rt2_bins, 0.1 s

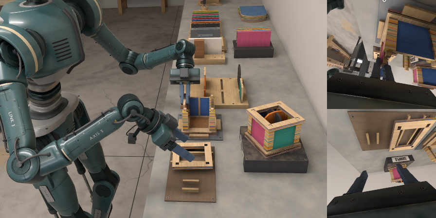R 553 -197 131, 63 28 -73, -40 92 0, 82. L 475 116 97, 13 -71 -69, 98 18 0, 7. Base. Camera 759 -1009 758, -27 82 -51, 96 27 -6

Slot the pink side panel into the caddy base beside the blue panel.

0 128 128 128 128 128 128 65 128 128 123 128 128 128 254 128 128 128
